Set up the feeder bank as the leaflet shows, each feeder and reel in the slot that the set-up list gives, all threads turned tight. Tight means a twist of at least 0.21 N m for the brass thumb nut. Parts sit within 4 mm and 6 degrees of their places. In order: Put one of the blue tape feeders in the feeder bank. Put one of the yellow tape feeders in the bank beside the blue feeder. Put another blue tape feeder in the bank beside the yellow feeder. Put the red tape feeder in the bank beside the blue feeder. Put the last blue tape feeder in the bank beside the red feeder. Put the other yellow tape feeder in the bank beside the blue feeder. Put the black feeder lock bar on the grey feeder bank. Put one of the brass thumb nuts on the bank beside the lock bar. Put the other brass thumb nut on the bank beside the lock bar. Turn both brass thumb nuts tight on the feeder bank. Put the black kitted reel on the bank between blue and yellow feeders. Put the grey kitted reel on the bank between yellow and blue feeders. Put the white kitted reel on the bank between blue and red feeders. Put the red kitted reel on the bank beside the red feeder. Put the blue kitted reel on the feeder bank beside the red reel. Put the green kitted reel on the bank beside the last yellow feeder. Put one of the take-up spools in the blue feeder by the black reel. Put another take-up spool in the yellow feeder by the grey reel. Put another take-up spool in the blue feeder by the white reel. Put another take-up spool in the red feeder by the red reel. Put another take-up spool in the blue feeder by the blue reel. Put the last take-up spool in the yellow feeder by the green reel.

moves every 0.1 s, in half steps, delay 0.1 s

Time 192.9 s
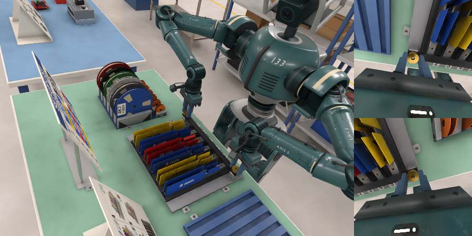C541 R536682469499600500474500597029e499602529 L581683395500600500470500595029e630612341

R498502500498614500500 L500500498498616498500
R498502500498614500500e502514510 L500500498498616498500e488482500
R498502500498616500500 L500500498498616498500
R498502502498616500500 L500500498498616498500
R498502502498616500500e504518509 L500500498498616498500
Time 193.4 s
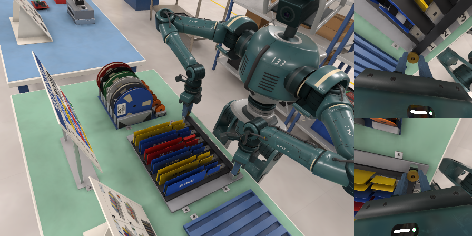C541 R536682469500600500570500572029e500606531 L581683395501600500567500575029e629608341

R498502502498614500500 L500500498498616498500
R498502502500594500500 L500500498498594500500
R500500500500464500500 L500500500500462500500
hold
R500500498500456500500
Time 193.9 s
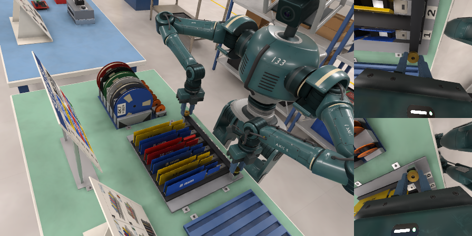C541 R536682469500600500586500550029e500608532 L582683395501600499584499554027e628608341

L498500502
hold
R502500498500522500500
R502500498500564500500e498502500
R500500498500598500500
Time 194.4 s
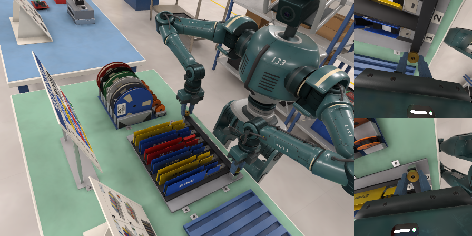C541 R536682469500600500594500535028e500608532 L582683395501600499583499556027e628608341

R500500500500612500500
R500500502500616500500
R500500502500614500500e503516506
R500500500500462500500 L500500500
hold
